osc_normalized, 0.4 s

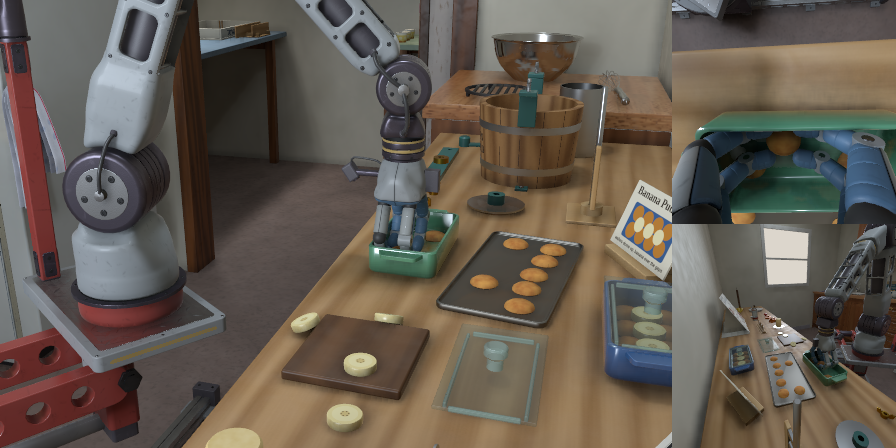R 626 -292 4, 0 -1 -100, 83 55 0, 18, tips 19 -18 130, 18 16 130, -18 17 130, -18 -17 131. Base. Camera -67 -1044 422, 57 75 -34, 79 -61 -1

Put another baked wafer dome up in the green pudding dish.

[0.000, 0.000, 0.000, 0.000, 0.000, 0.000, 0.68, 0.000, -0.006, -0.001, 0.000, 0.013, 0.003, 0.000, 0.021, 0.007, 0.000, -0.024, 0.009, 0.000, 0.000, 0.000]
